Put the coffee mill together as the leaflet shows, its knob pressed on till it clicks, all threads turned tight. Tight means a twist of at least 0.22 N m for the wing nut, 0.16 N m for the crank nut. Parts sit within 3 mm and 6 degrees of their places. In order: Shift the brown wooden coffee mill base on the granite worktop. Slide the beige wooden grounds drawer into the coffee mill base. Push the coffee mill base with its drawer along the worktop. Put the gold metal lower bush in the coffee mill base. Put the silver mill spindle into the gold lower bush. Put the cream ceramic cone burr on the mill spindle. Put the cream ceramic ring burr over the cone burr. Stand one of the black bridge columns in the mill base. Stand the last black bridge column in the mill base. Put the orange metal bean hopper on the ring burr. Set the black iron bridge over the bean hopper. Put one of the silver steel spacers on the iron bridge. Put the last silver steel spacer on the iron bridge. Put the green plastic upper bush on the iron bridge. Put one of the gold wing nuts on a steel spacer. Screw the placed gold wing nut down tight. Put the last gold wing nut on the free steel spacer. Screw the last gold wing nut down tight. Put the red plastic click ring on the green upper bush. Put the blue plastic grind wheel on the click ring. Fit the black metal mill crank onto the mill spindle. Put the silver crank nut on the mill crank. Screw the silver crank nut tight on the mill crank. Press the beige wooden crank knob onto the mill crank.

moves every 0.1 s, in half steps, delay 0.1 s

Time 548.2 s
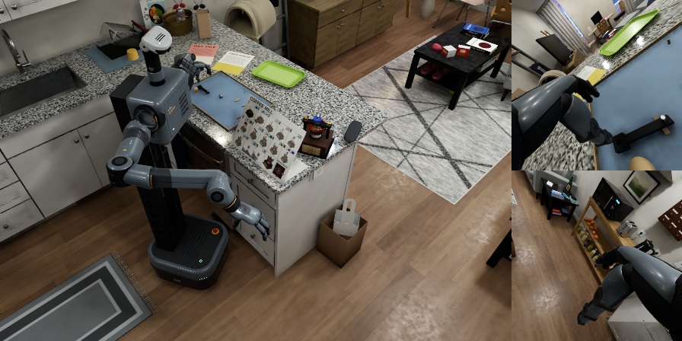C546 R487795465501600500597499474096t516487622i529606623m506607624r482607621e375746490 L404856813512598513431518430076t517500623i528407625m506407625r487460566e365805705

hold
L500500500
hold
L500502500
L500520500
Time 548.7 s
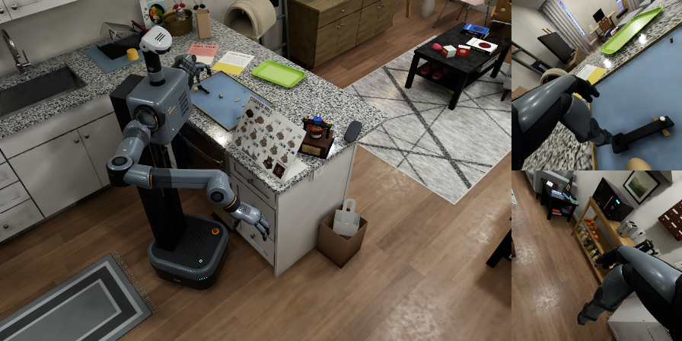C546 R487795465501600500597499474096t516487622i529606623m506607624r482607621e375746490 L404857813512598513432518429076t517500623i528407625m506407625r487460566e365806704

L503536500
L504530501
L502518501
L499512502
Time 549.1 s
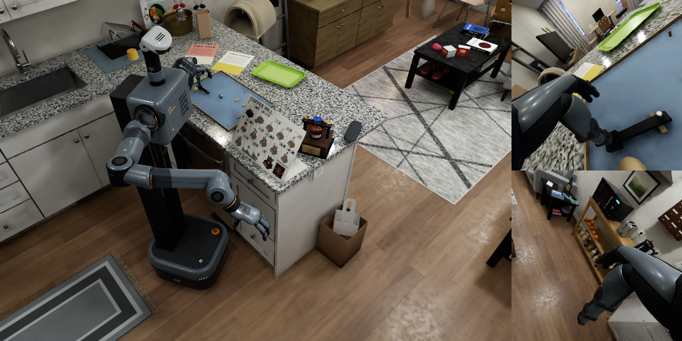C546 R487795465501600500597499474096t516487622i529606623m506607624r482607621e375746490 L405863813512598513432518429076t517500623i528407625m506407625r487460566e367807705

L498510499
hold
hold
R500498503 Lt500500501
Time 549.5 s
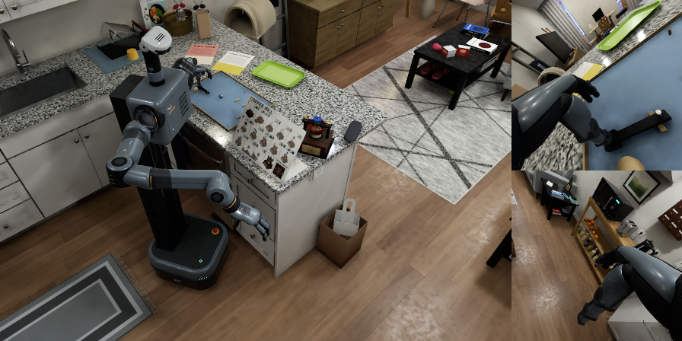C546 R487796464501600500597499474096t516487622i529606623m506607624r482607621e375746490 L405863813512598513432518429076t516499623i528407625m506407625r487460566e367807705

hold
hold
L496510502
L495510503t501500500
